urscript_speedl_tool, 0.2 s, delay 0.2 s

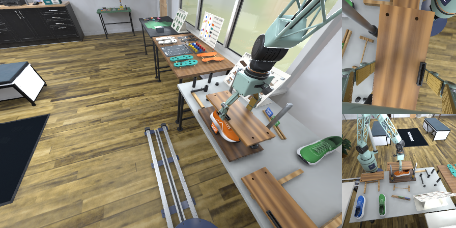R 352 515 466, 1 100 -2, -95 1 -31, 156. Base. Head 37 48. Camera 731, 0 74 67, 100 0 0

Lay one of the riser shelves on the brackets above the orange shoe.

speedl(in_tool([-0.038, -0.011, 0.015, 0.00, 0.00, 0.00]), a=5)
rq_move(43)
set_base([0.000, 0.000, 0.00])
set_head([0.00, 0.00])
